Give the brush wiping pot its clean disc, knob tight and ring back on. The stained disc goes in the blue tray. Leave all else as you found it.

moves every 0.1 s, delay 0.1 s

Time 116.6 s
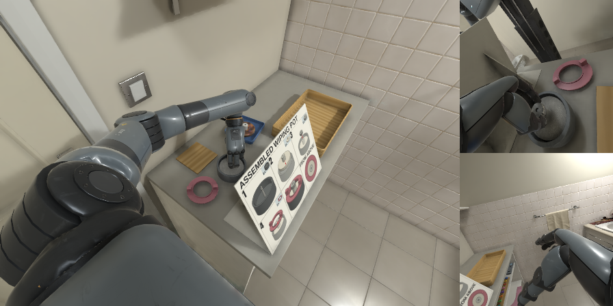C550 R624581270477562575589482542096t517487622i529606623m506607625r482607621e580595151 L502656375500600500484500599028t517476624i526430625m506432624r486457556e449583336 E538549

L499500500500452500500i500497500
L498500500500448499500m500497500r500501503
L498500500500447499500r500501505
L498499500500448499500r500501505e454488480
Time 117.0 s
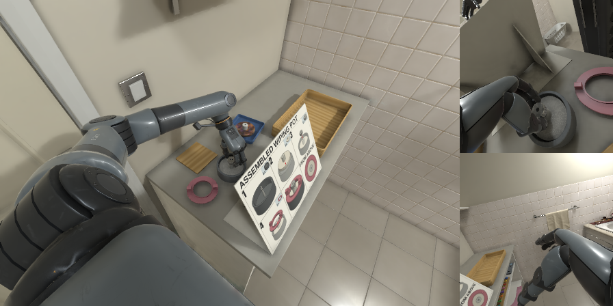C550 R624581270477561575589482542096t517487622i529606623m506607625r482607621e580595151 L502656375499600500424499565035t517479624i526427625m506428624r487458558e434583331 E538549

L499499499500451499500r500501506
L499500499500453499500t499500500r500501505
L499501499500455499500r500501504
L500501498500459499500e479500481
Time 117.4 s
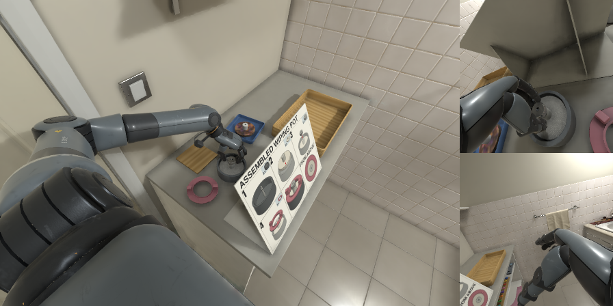C550 R624581270477561575589482542096t517487622i529606623m506607625r482607621e580595151 L501656376498600500401498489036t517479624i526427625m506427624r487459565e414575322 E538549

L501500497501462499500e484518476
L501500497501461499500r500500501
L501499498501458499500
L501500500501454499500
